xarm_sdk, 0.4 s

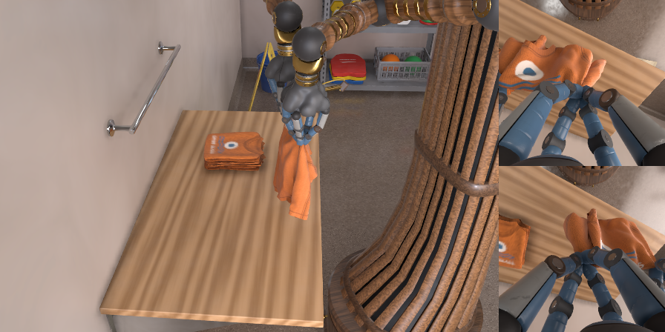R 459 -104 334, 1 10 -99, 64 77 8, 0, tips 0 -8 181, 12 -2 178, 0 12 179, -9 2 183. L 468 47 334, 0 -10 -100, -75 66 -6, 0, tips 0 8 181, 12 3 177, 2 -11 179, -7 -2 182. Base. Camera 891 1173 1080, -19 -80 -57, -97 25 -3
right.set_servo_cartesian([458.7, -103.6, 334.3, 175.3, -3.4, 140.5])
right.set_gripper_position(0)
right.move_thumb(0.0, -7.8, 180.8)
right.move_index(11.8, -2.3, 178.2)
right.move_middle(-0.2, 11.6, 178.8)
right.move_ring(-8.6, 1.8, 183.1)
left.set_servo_cartesian([468.5, 46.8, 334.4, -176.4, -4.5, -131.7])
left.set_gripper_position(0)
left.move_thumb(0.0, 8.5, 180.9)
left.move_index(11.6, 2.6, 176.7)
left.move_middle(1.6, -10.8, 179.4)
left.move_ring(-6.9, -1.8, 182.2)
base.move(0.0, 0.0, 0.0)

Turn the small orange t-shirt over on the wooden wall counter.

right.set_servo_cartesian([459.0, -101.8, 334.5, 175.3, -3.4, 140.5])
right.move_thumb(0.0, 20.9, 161.1)
right.move_index(-22.2, -0.2, 153.2)
right.move_middle(0.4, -23.3, 153.8)
right.move_ring(35.0, -0.1, 151.6)
left.set_servo_cartesian([468.3, 48.3, 334.4, -176.4, -4.5, -131.7])
left.move_thumb(0.0, -19.8, 161.2)
left.move_index(-18.4, 0.3, 155.5)
left.move_middle(0.0, 26.0, 151.6)
left.move_ring(36.4, -0.5, 150.9)
base.move(-1.3, -8.2, -0.4)
